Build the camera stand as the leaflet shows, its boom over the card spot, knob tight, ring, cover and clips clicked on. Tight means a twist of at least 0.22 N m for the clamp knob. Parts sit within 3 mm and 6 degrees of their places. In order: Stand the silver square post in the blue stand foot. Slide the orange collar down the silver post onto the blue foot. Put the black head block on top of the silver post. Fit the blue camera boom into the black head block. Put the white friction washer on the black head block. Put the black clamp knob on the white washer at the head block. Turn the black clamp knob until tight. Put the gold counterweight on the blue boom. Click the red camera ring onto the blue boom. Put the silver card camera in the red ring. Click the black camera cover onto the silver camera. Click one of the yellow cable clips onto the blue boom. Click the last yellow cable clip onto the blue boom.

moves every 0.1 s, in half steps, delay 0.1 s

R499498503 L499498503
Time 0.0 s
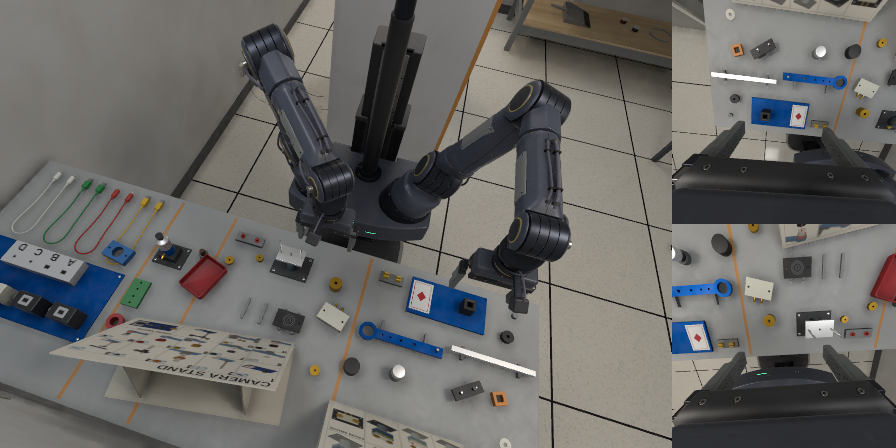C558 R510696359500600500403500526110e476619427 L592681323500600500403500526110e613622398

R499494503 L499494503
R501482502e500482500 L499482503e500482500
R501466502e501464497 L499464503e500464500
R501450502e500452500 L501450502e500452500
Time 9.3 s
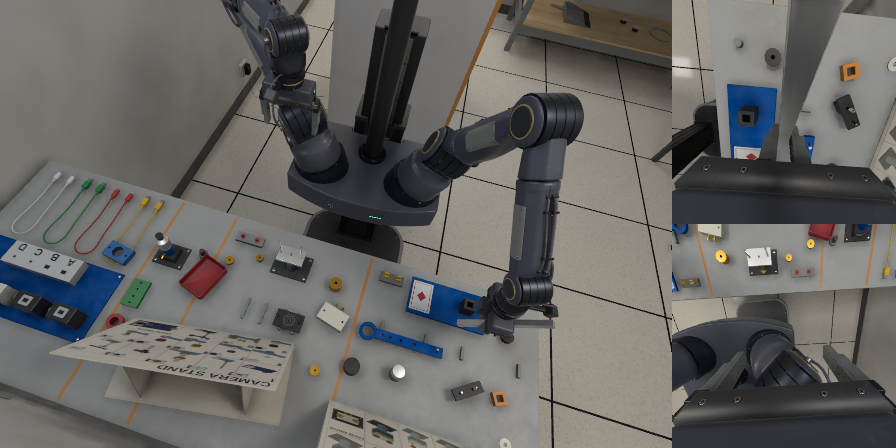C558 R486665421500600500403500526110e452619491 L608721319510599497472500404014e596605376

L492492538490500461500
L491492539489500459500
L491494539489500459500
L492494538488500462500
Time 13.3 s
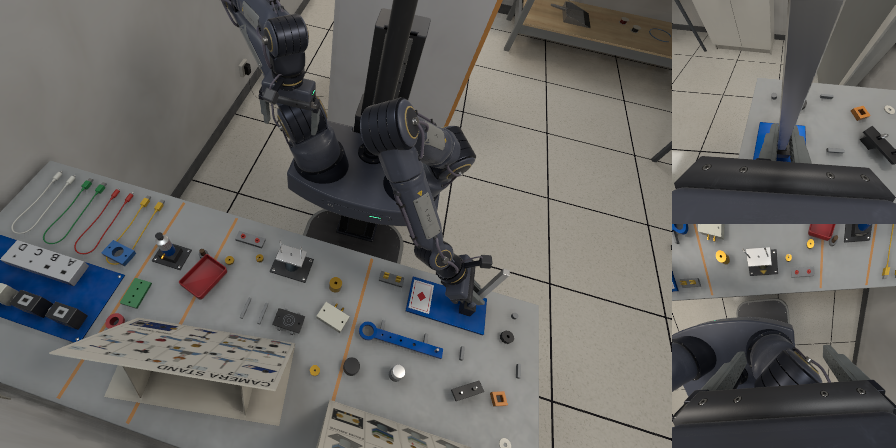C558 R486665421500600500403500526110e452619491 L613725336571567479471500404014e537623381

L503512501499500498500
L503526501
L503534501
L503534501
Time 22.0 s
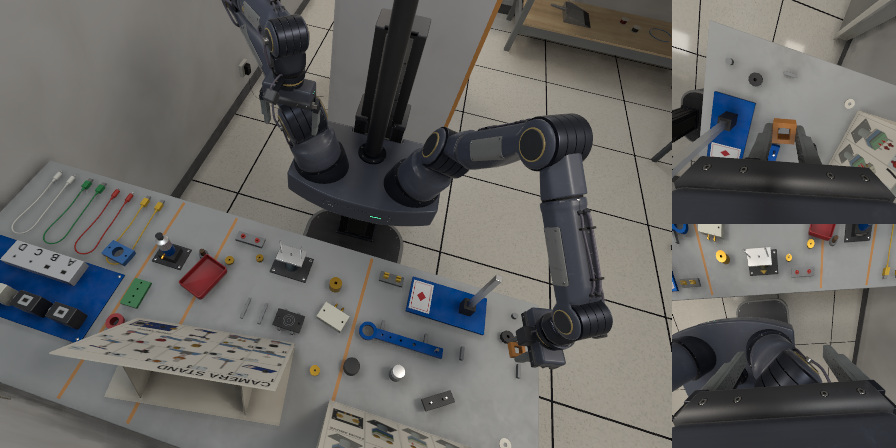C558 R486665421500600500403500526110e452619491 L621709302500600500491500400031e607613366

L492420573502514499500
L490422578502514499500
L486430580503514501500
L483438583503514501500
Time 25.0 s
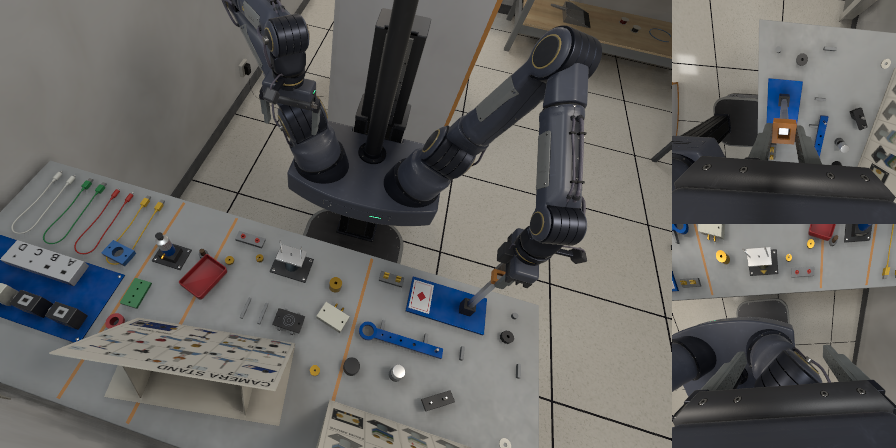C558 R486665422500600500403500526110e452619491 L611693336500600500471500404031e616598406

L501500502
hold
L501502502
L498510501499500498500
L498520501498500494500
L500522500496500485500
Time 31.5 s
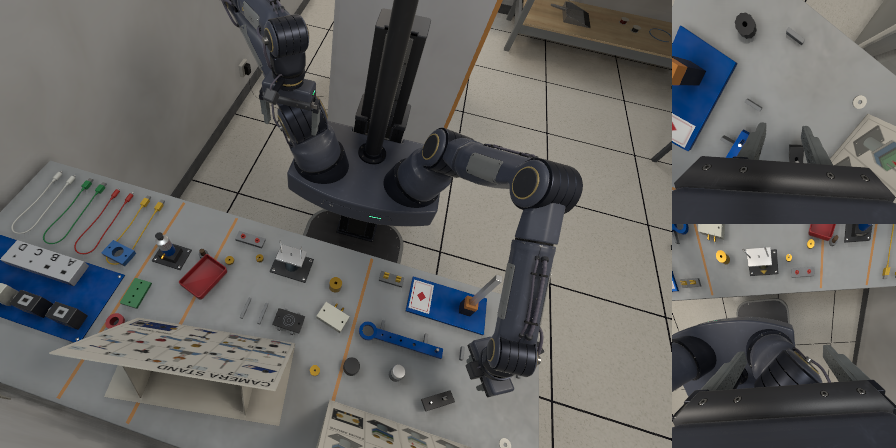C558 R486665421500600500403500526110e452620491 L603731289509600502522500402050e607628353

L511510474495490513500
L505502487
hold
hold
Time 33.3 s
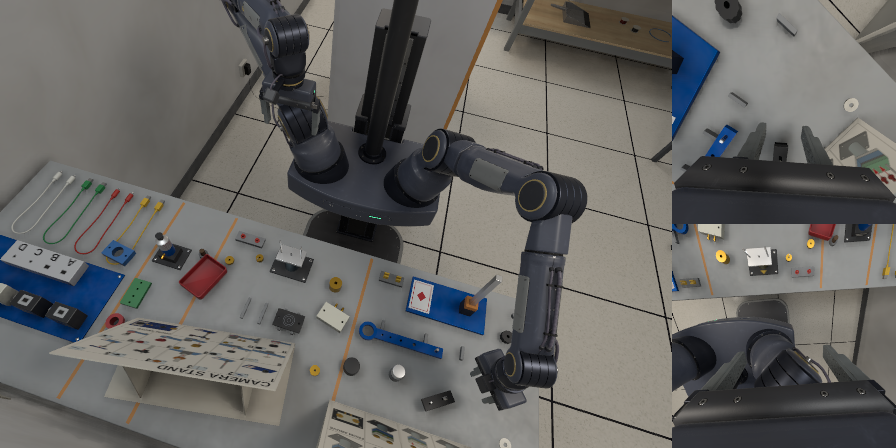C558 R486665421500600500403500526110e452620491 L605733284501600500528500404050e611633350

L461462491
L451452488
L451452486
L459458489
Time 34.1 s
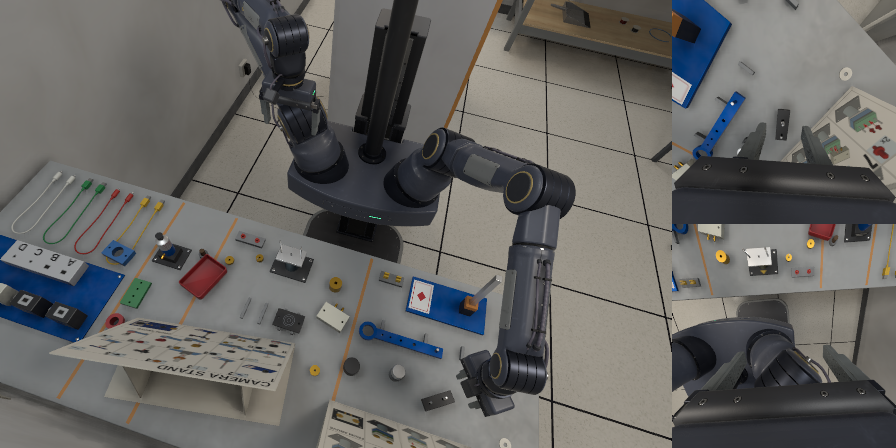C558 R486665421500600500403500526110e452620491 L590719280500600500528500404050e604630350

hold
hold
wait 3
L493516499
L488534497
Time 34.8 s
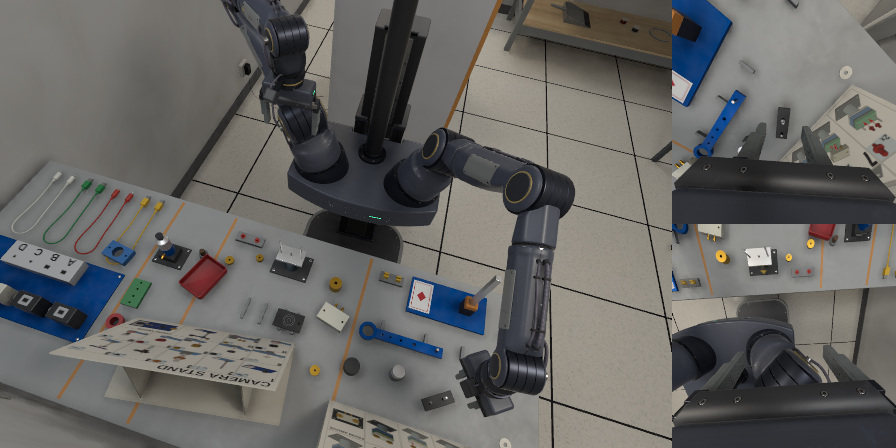C558 R486665422500600500403500526110e452620491 L590719280500600500528500404050e604630350

L481550495500502500500
L481552495
L481546497
L488530497
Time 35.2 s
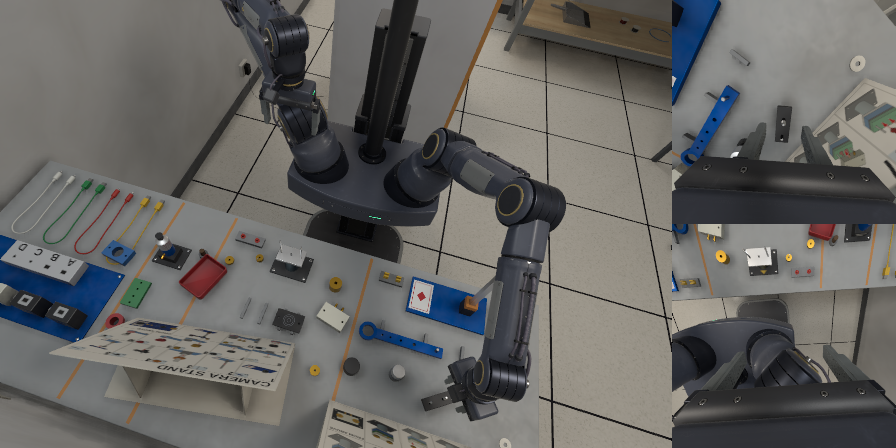C558 R486665421500600500403500526110e452620491 L586731278500600500527501404050e601636346

L494514501
hold
L501500502
hold
hold
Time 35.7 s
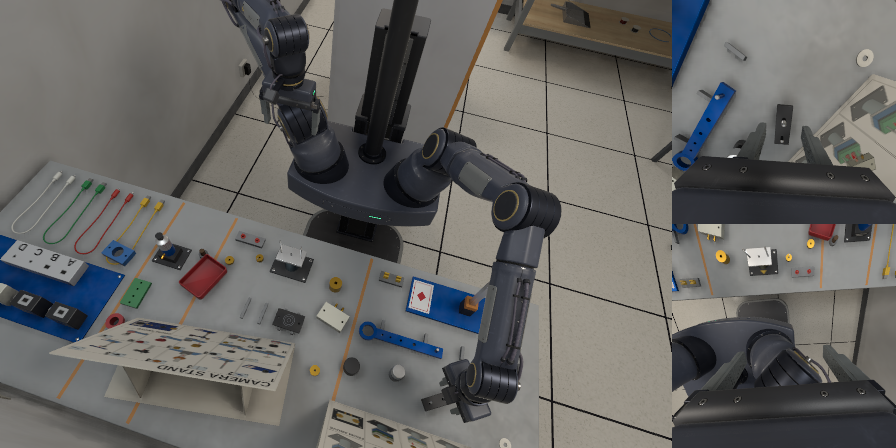C558 R486665422500600500403500526110e452620491 L585733278500600500527500404050e600637345

L501498502500502500500
hold
hold
L499514503
L499530503
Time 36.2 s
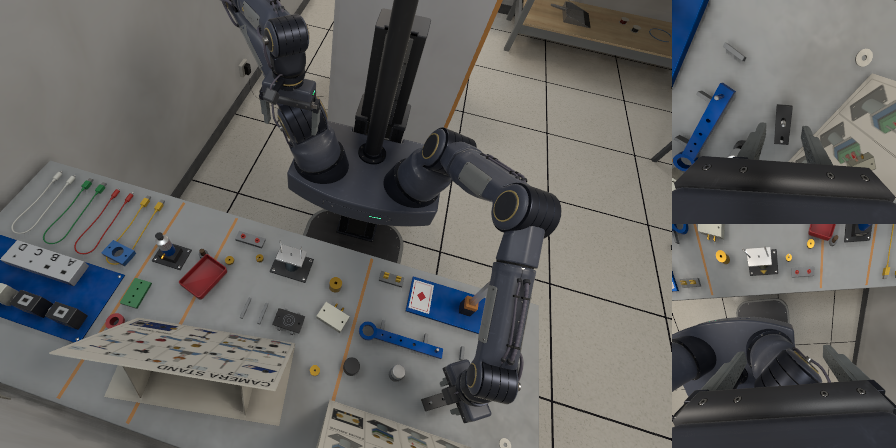C558 R486665421500600500403500526110e452620491 L585733278500600500526500403050e600637345

L501540502
L501536502e504522489
L501534502
L501532502
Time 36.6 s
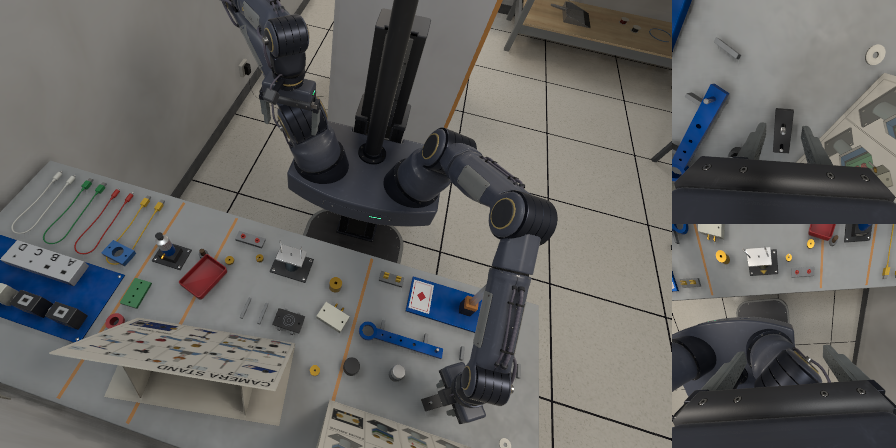C558 R486665421500600500403500526110e452620491 L585741278500600500526501403050e600642343

L500526500
L499520503
L501510502
hold
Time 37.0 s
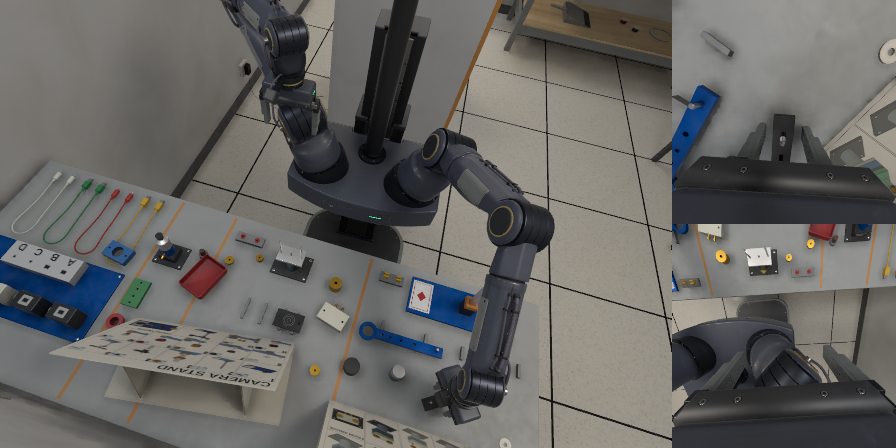C558 R486665421500600500403500526110e452620491 L585746278500600500526500403050e600644342

hold
hold
L499498503499502498460
L499498503499502498460
L499498503500500500460
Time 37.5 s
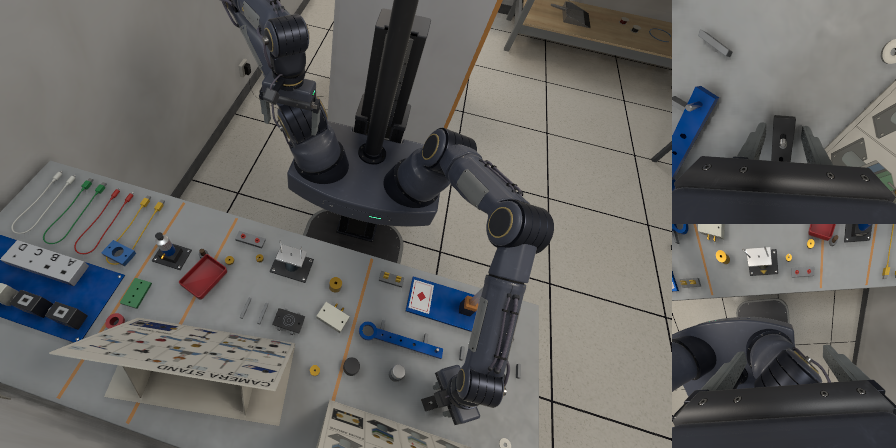C558 R486665421500600500403500526110e452620491 L585747278500600500525500403049e600644342

L501498502498500501460
L501498502498500501472
L501498502500500500500
hold
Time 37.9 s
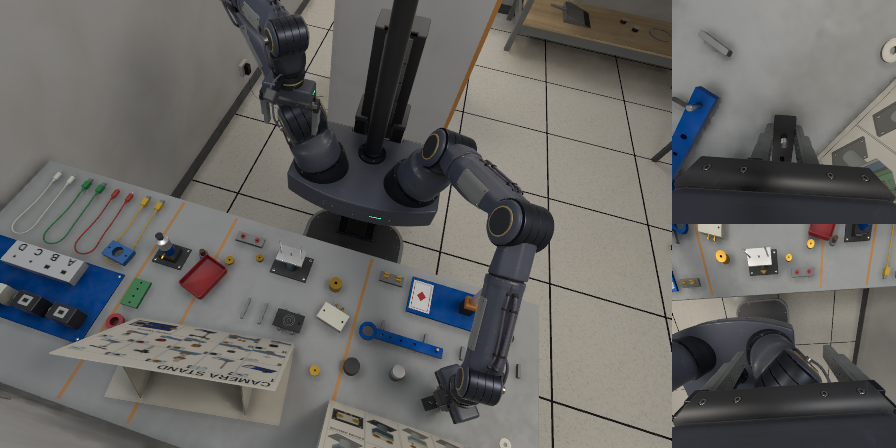C558 R486665422500600500403500526110e452620491 L585746278500600499525499403027e600644342

hold
L500498500
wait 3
L501480502500500500505
L502460504
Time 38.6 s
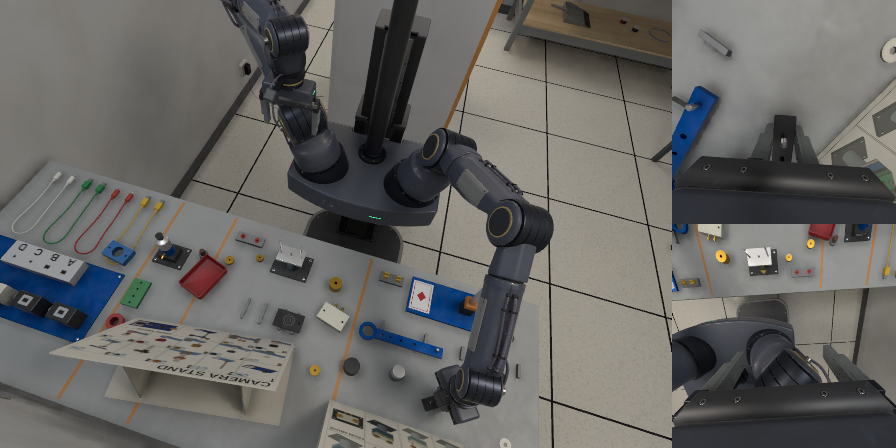C558 R486665421500600500403500526110e452620491 L585747278500600500525500403027e600644342

L506444513
L513436525500504500500
L522422541500510500500
L527412554500518500500
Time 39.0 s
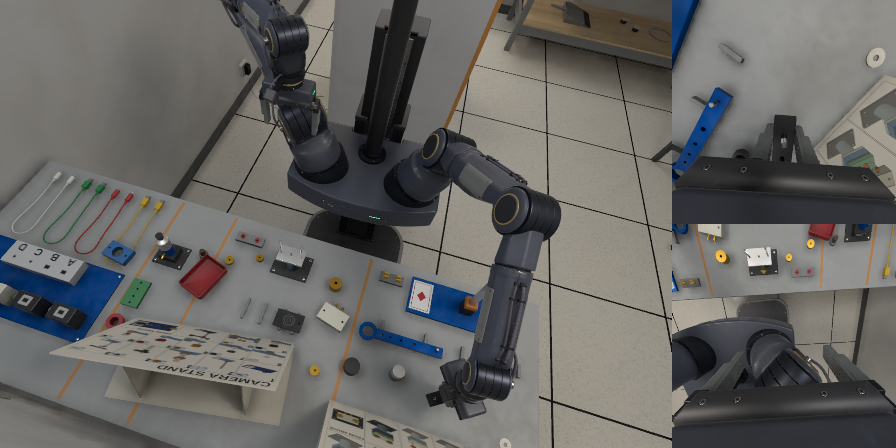C558 R486665421500600500403500526110e452620491 L587735281500600500524500403027e603633348

L533404562500522500500e541424565
L534404564503524501500
L535408566503524501500
L531408567500524500500
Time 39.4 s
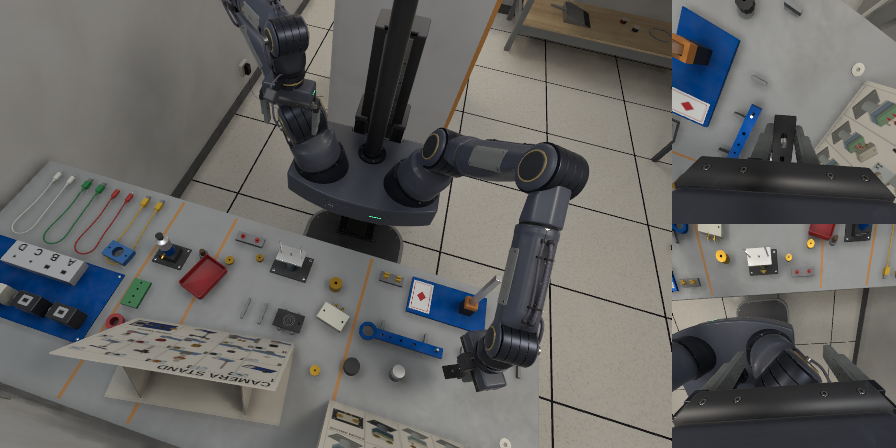C558 R486665422500600500403500526110e452620491 L593715293500600500508500400028e610618363

L532410569500524500500
L533412571502526499500
L533412573502526499500
L533416573502526499500
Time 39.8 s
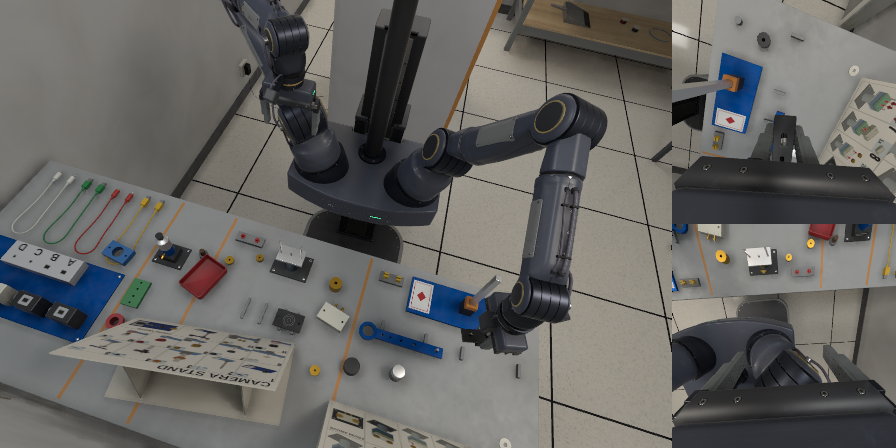C558 R486665422500600500403500526110e452619491 L600697308500600499490499401028e615607381

L530420570503524501500
L525432559503520501500
L519450544500514500500
L513466529500510500500
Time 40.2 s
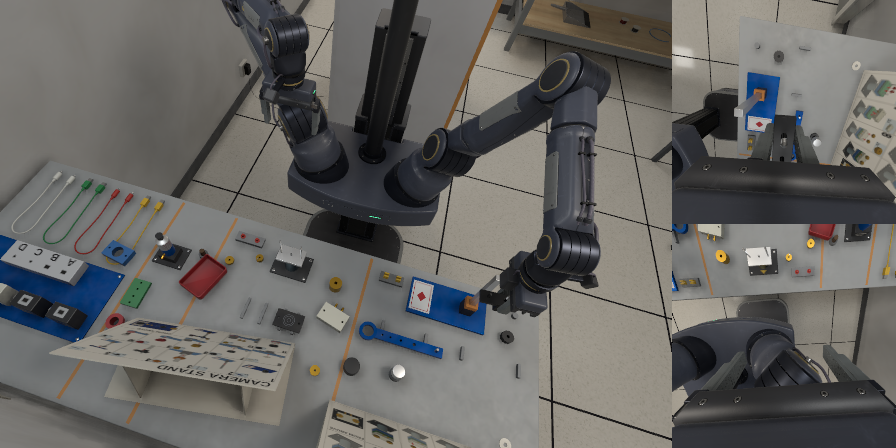C558 R486665422500600500403500526110e452619491 L606682321500600500474500403028e617601396

L506482515
hold
hold
hold
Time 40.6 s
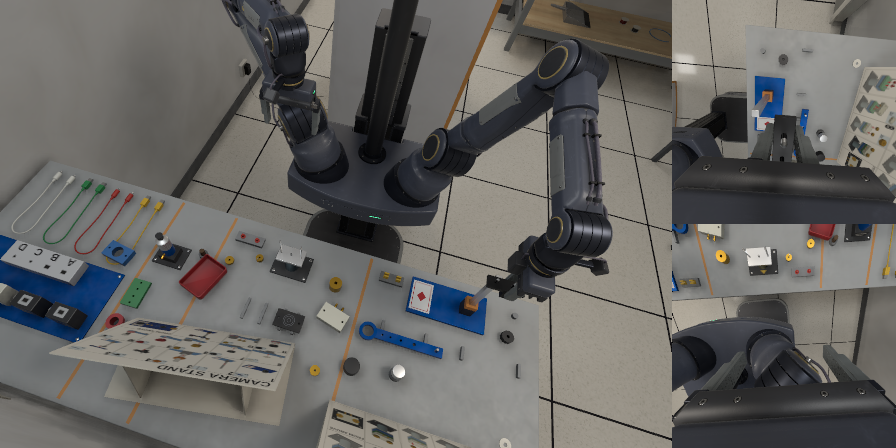C558 R486665422500600500403500526110e452620491 L607679323500600500471500404028e617600398

hold
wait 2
L506504519500502500500
L512510538
L517514554
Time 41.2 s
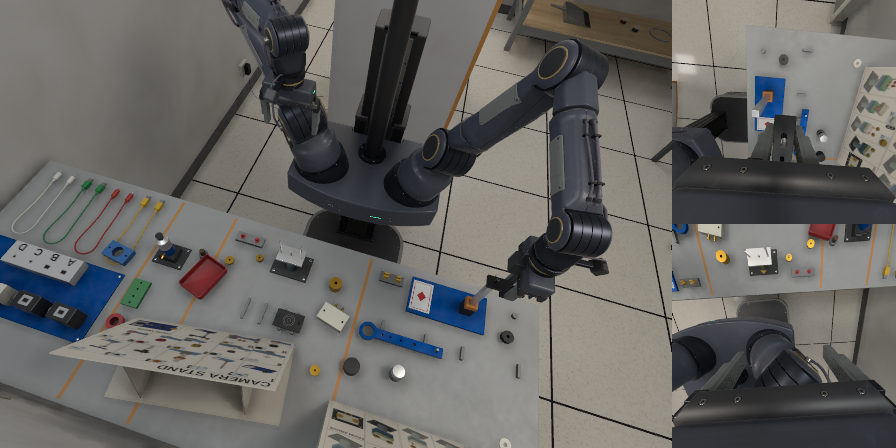C558 R486665421500600500403500526110e452620491 L607679324500600500471500404028e618600399

L516518558
L513524546
L510526528
L506524513
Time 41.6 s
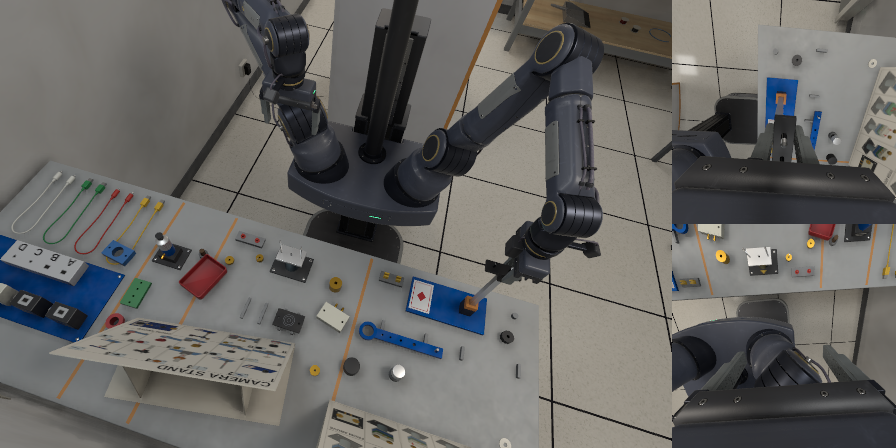C558 R486665422500600500403500526110e452620491 L610684335500600500470500404028e618599408

L502520506
L499516503
L500516500
L500520500
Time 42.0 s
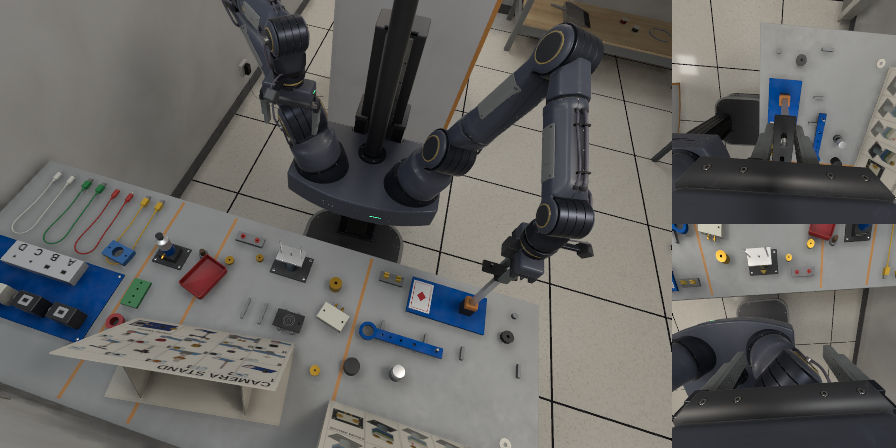C558 R486665422500600500403500526110e452620491 L611689337500600500470500404028e618599408

L500526500
L500526500
L501522502
hold
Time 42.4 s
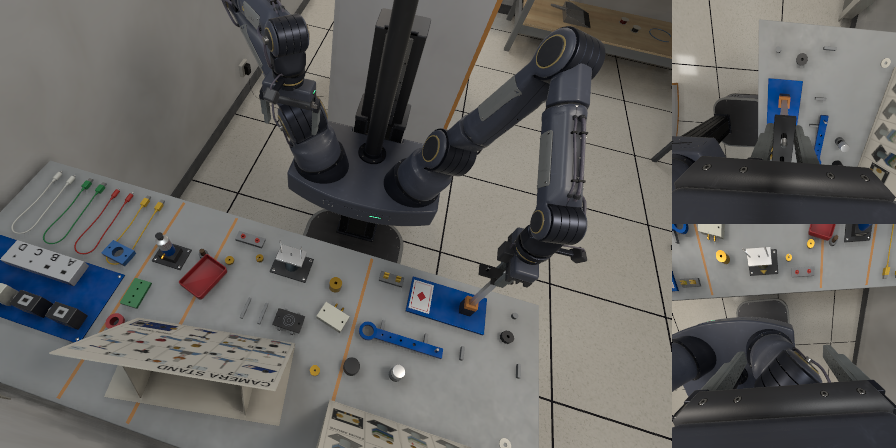C558 R486665422500600500403500526110e452620491 L611694336500600500470500404028e618599405

L499502503
hold
hold
L500502500500500500515
hold
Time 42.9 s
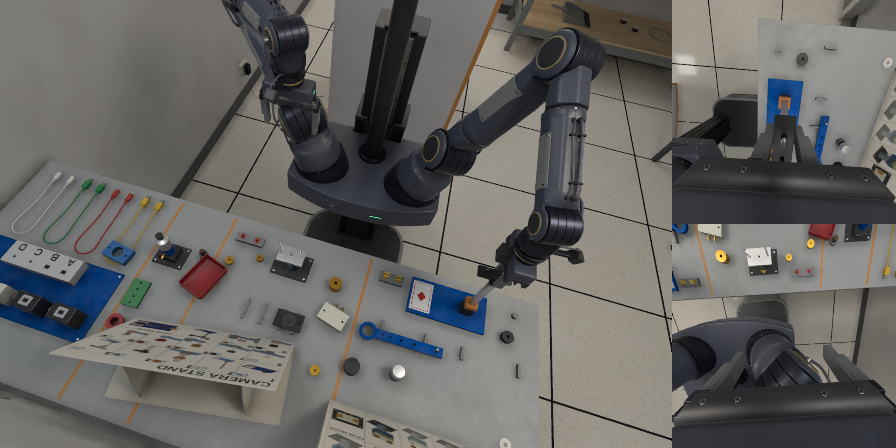C558 R486665422500600500403500526110e452620491 L611695337500600500471500404028e618599406

hold
hold
hold
hold
L500482500
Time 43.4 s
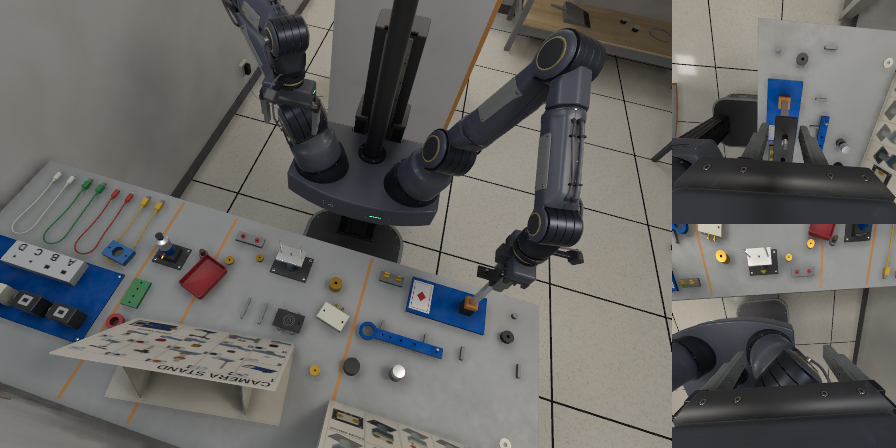C558 R486665422500600500403500526110e452620491 L611695337500600500471500404043e618599405

L498462501500500500505
L492442501
L480438500
L452448490
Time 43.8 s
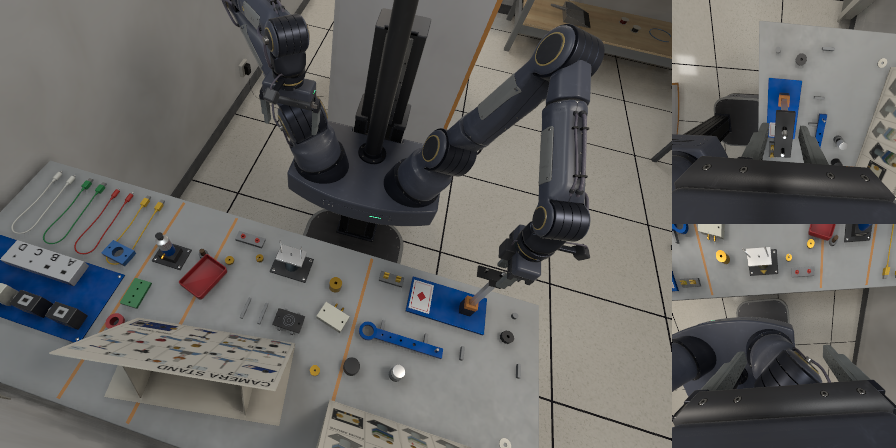C558 R487665422500600500403500526110e452620491 L610688337500600500471500404047e618599408

L425472482
L411504475
L409532470
L419556463
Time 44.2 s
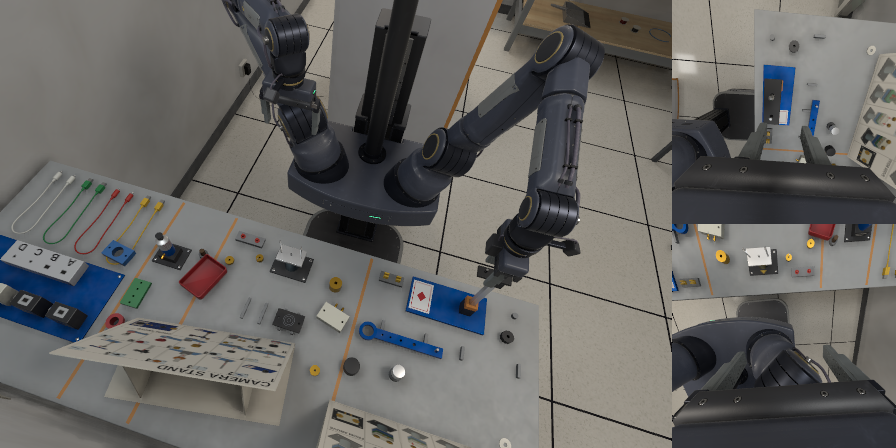C558 R486665422500600500403500526110e452620491 L595683332500600500471500404048e617600401

L428570459
L443580459
L452586460e485532413
L461592460498498501500
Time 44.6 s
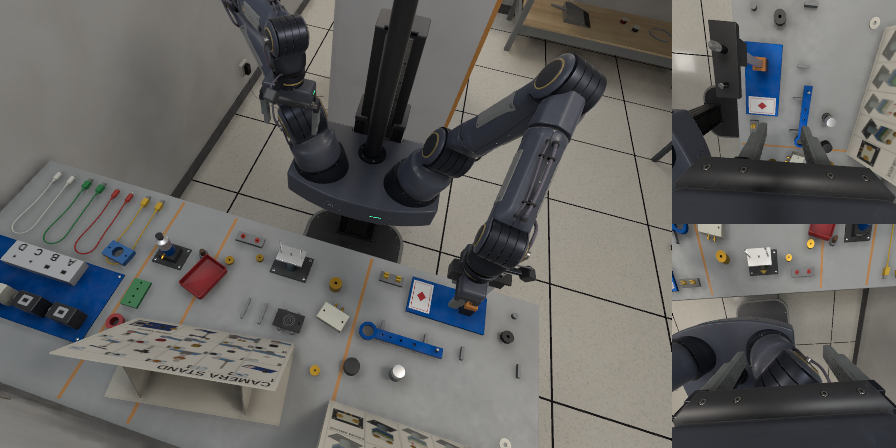C558 R486665422500600500403500526110e452620491 L580698324500600500471501404048e613605383

L466596460
L470596465
L471594469
L472586475
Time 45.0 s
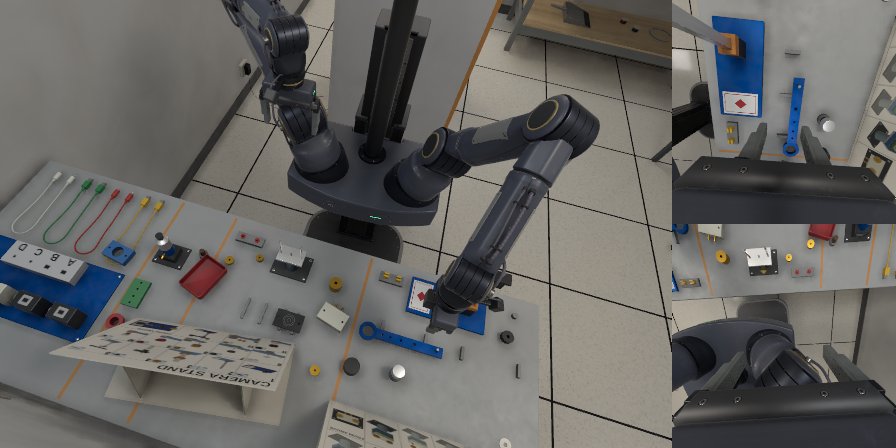C558 R486665422500600500403500526110e452620491 L574715317500600500471500404048e609611370

L472572481
L478552490
L484534494
L492514497
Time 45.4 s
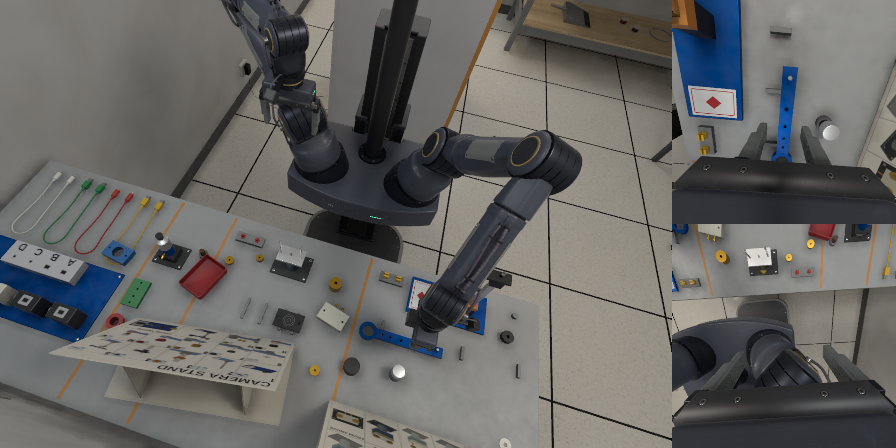C558 R486665421500600500403500526110e452620491 L568732312500600500471500404048e602620358

L498504501
hold
hold
hold
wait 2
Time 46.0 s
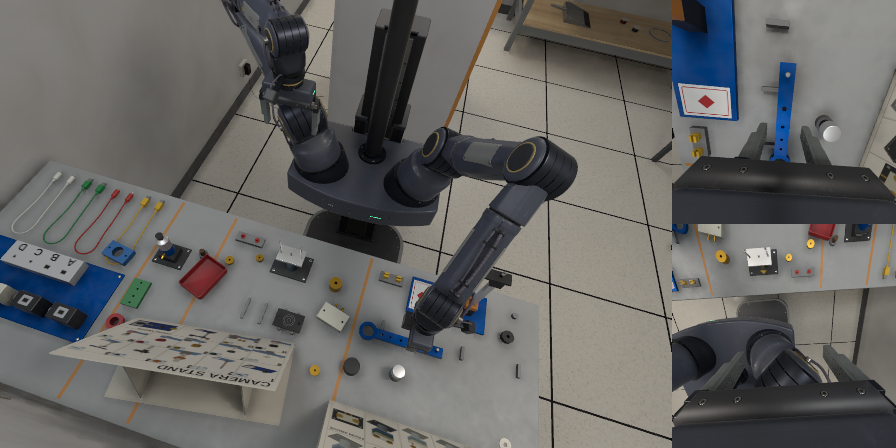C558 R486665421500600500403500526110e452620491 L567733312500600500471500404048e602621357

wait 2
L501512502
L501528502
L501542502
L503544501e497528477
L501540502
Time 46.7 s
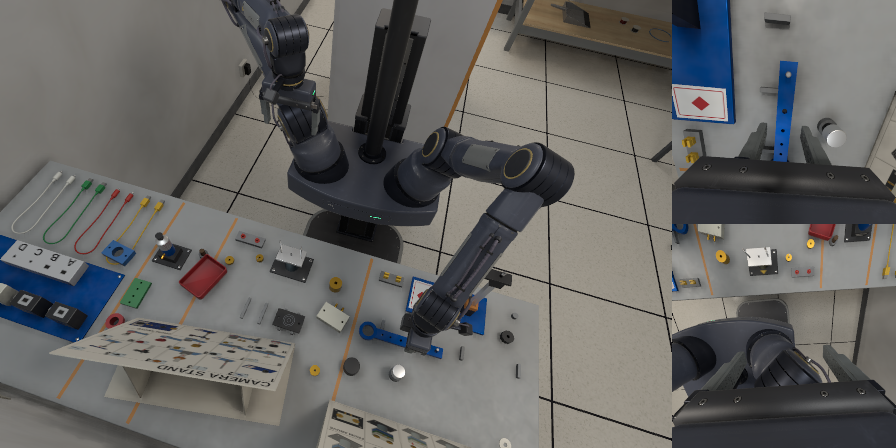C558 R486665421500600500403500526110e452620491 L567739312500600500471500404048e600623355

L501532502500498500500
L501522502
L501516502500500500500
L501510502
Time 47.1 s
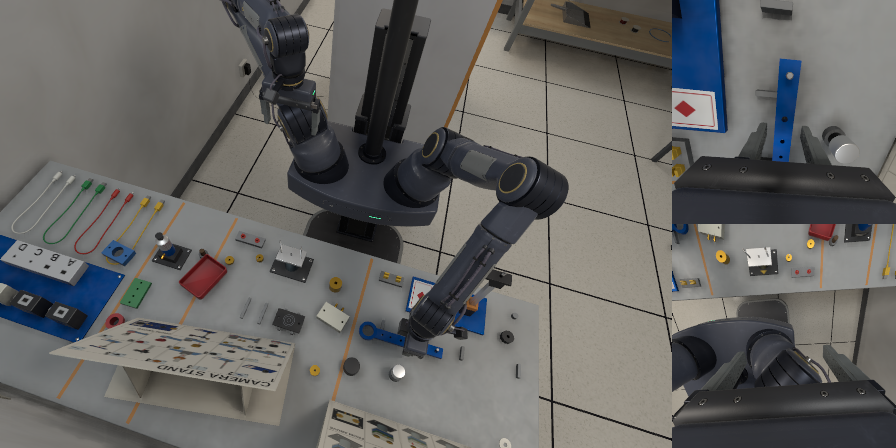C558 R486665421500600500403500526110e452620491 L567746312500600500472500404048e600628351

hold
hold
hold
L501498502500500500460
L499498503500500500460
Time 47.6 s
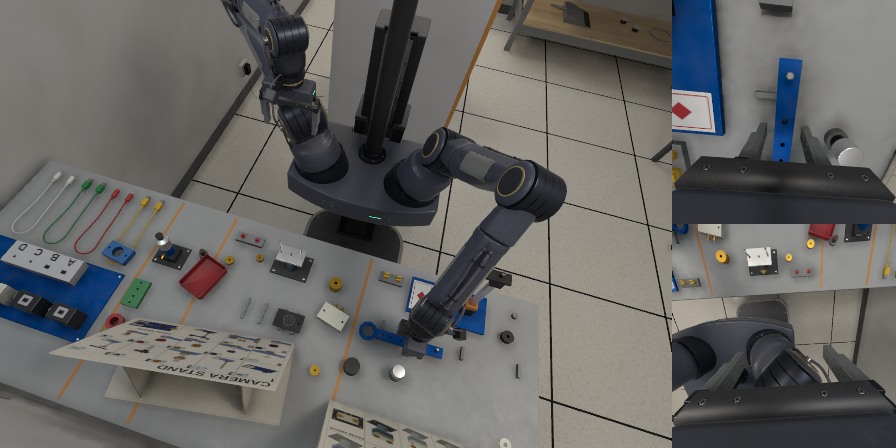C558 R486665422500600500403500526110e452620491 L567747312500600500472500404048e599628351

L499498503500500500460
L501498502500500500460
L501498502500500500472
hold
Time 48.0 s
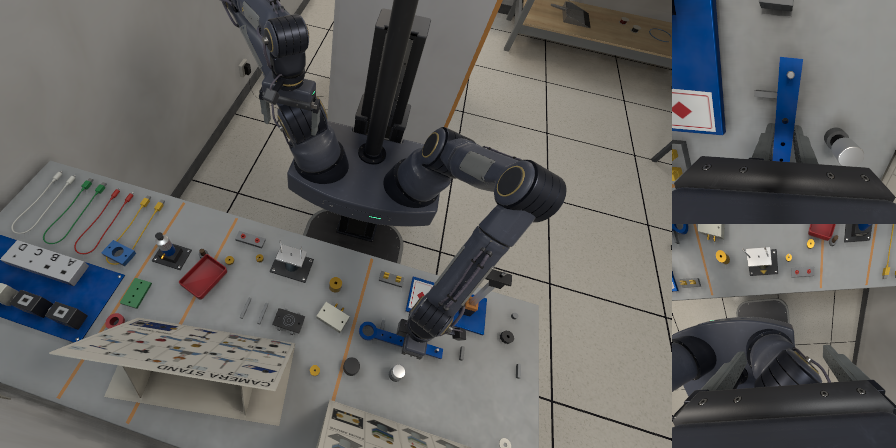C558 R486665421500600500403500526110e452620491 L567747312500600500472500404025e599628351

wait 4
L501480502
L502460504
L507440512
L514428529
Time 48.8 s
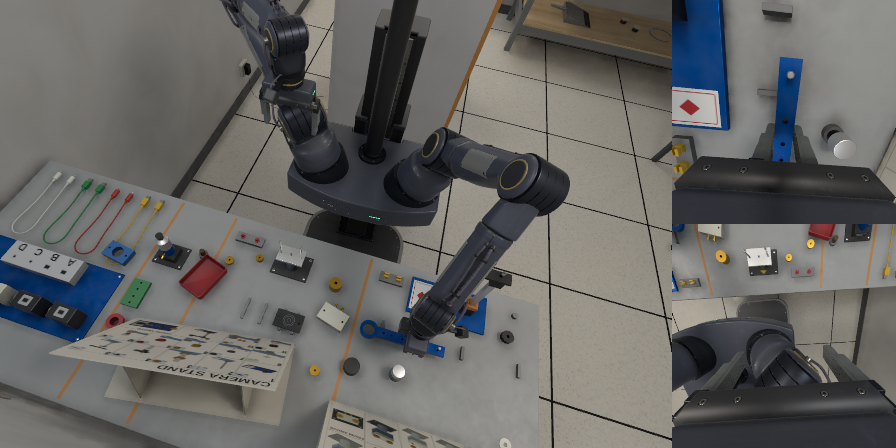C558 R486665421500600500403500526110e452620491 L567740313500600500472500404025e601624354

L520420548
L528416564
L530422574e540442583
L529426583500498500500
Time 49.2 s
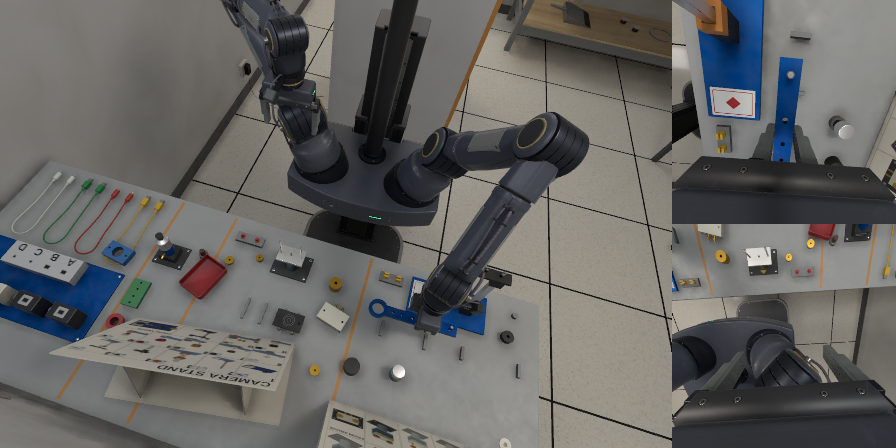C558 R486665422500600500403500526110e452620491 L572724325500600500472500404025e607611370

L530432590
L530436591
L531438593
L532438591503498501500
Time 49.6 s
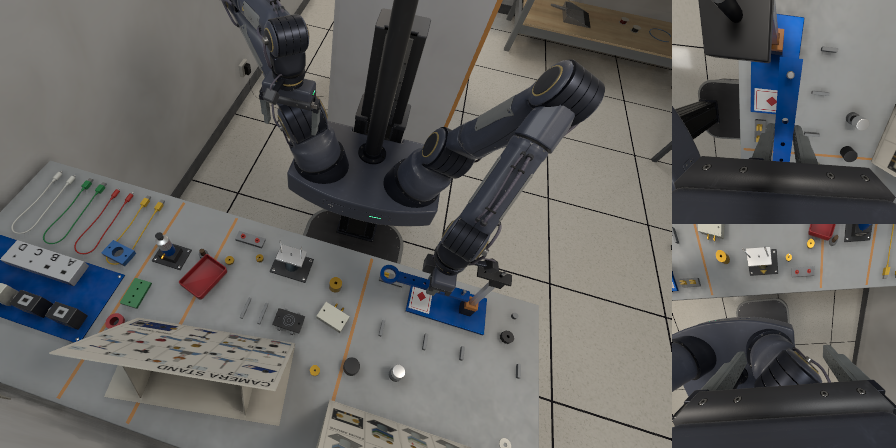C558 R486665422500600500403500526110e452620491 L578712341500600499473499404025e613603386

L536430585
L539422575
L542412563
L543410549
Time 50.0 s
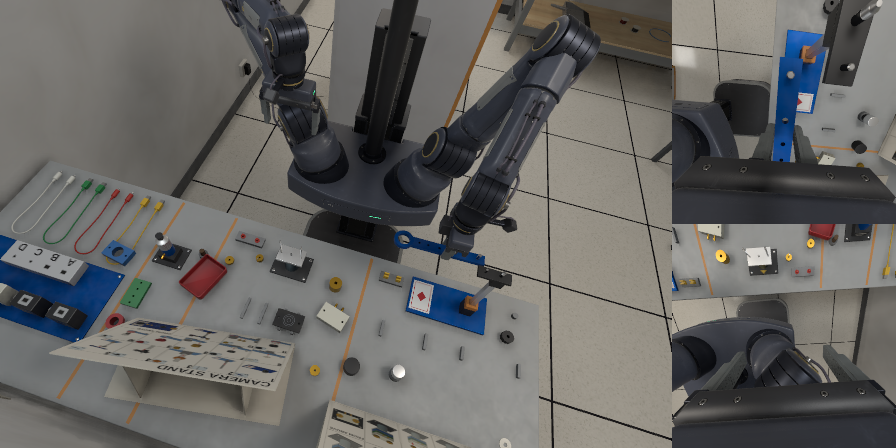C558 R486665422500600500403500526110e452620491 L585697358500600499473499404025e618598413

L539412535
L534420524502498499500
L525440513
L518458507
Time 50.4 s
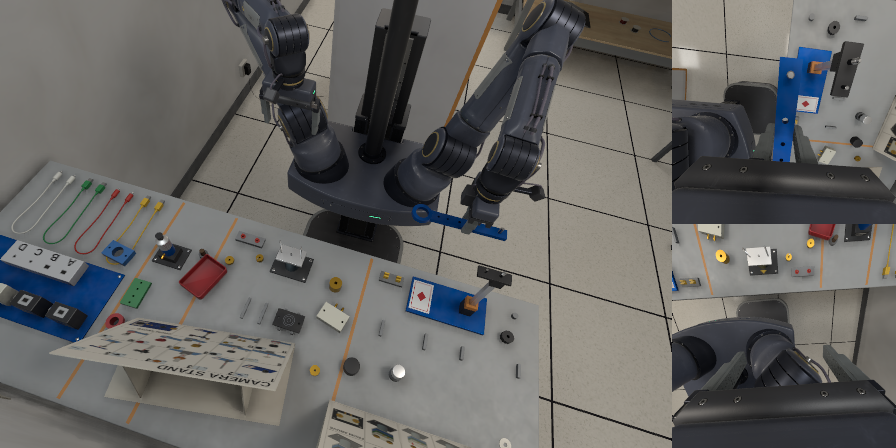C558 R486665422500600500403500526110e452620491 L593680365500600500474500403025e620600434

L510478502
hold
hold
hold
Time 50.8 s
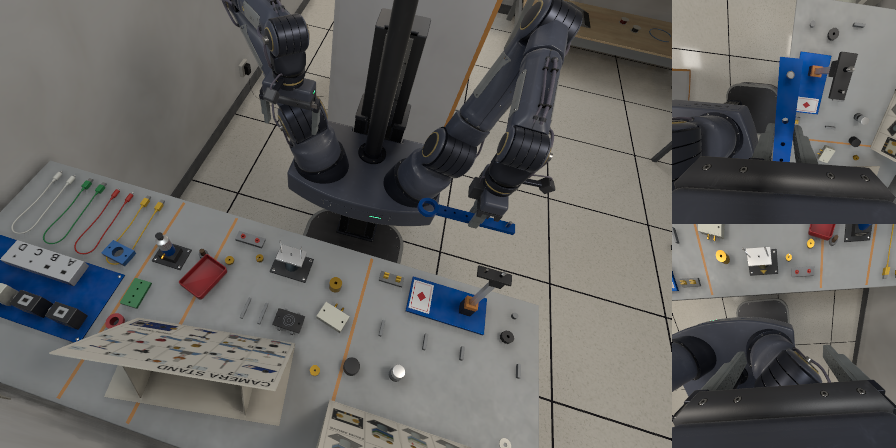C558 R486665422500600500403500526110e452620491 L595676365500600500474500403025e620601437

hold
hold
L499500498
hold
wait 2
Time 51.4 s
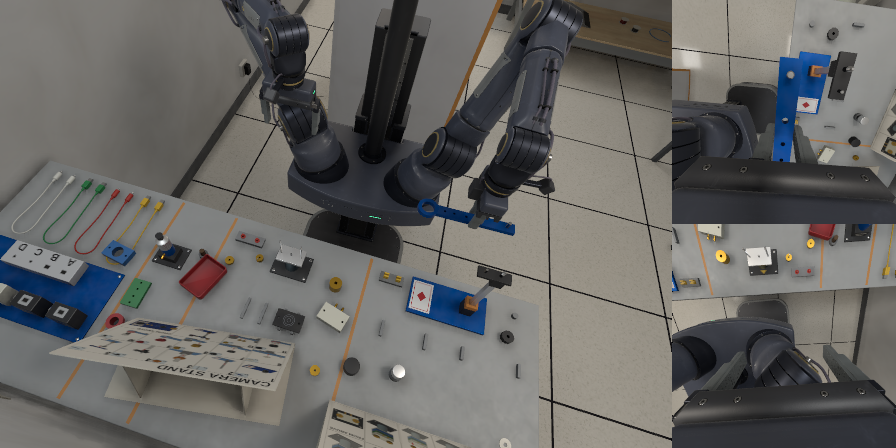C558 R486665422500600500403500526110e452620491 L595676365500600500474500403025e620601437

B501504499
B505516496
B510531493
B514542490
B514543490
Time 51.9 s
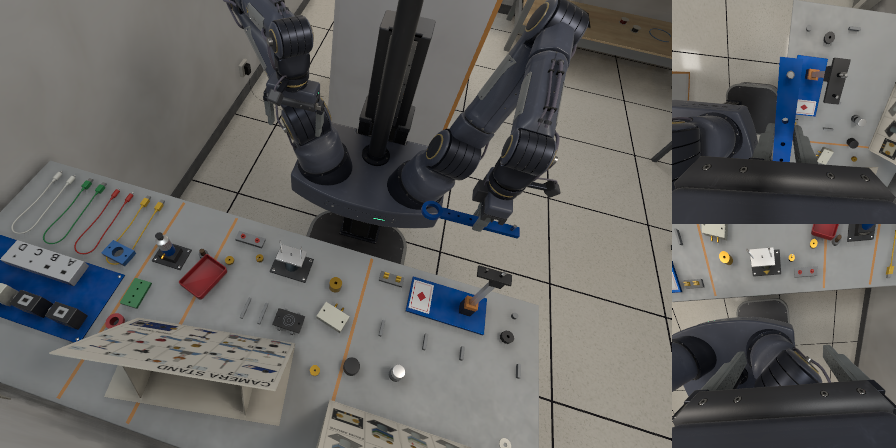C558 R491665420501600499404501527110e458620488 L598676361501600500473500404025e625601432

B513538491
B508525494
hold
hold
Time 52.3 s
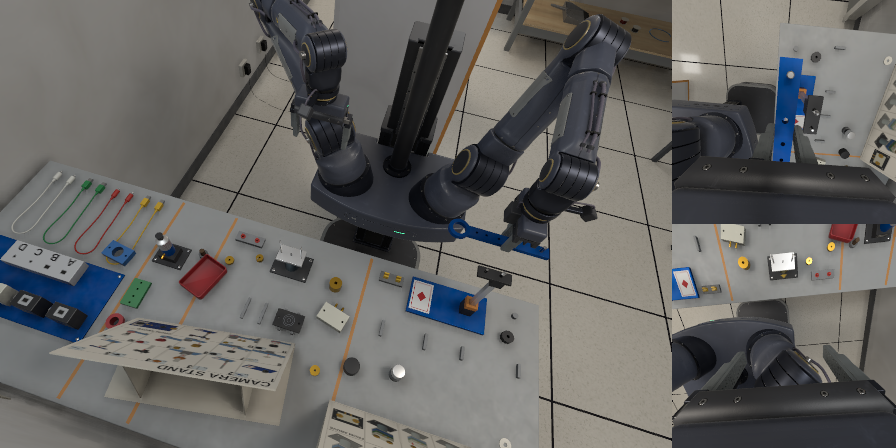C558 R506665410500600500404500529110e473620481 L612677350500600501471501404025e639601421

hold
hold
hold
L502498499
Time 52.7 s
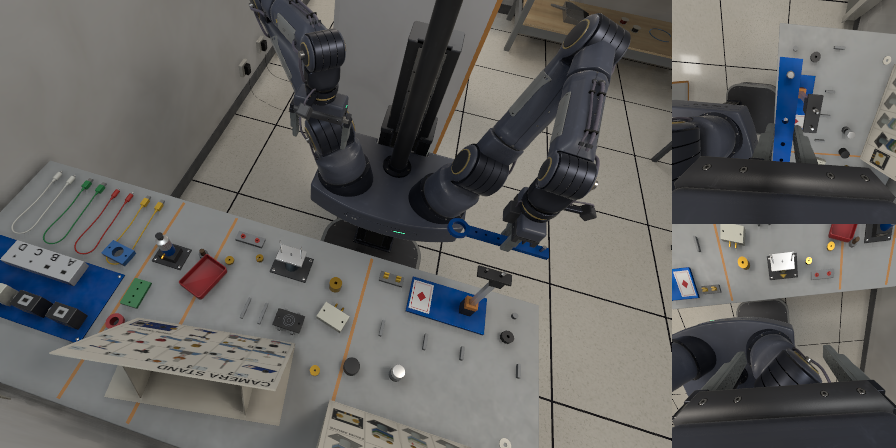C558 R504665411500600500404500530110e473620482 L610676351500600500471500404025e638601421

hold
hold
hold
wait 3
L496504485
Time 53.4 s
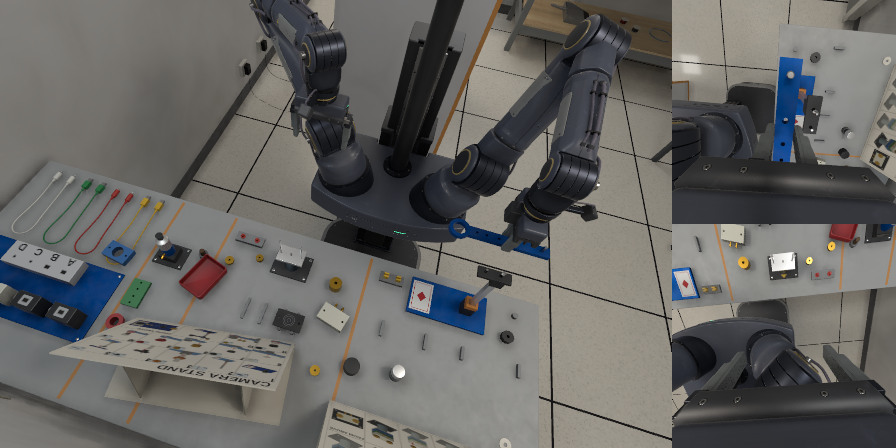C558 R505665411500600500404500529110e473620481 L611676351500600500471500404025e639601421

L490508467
L485512450
L485516444
L488522453
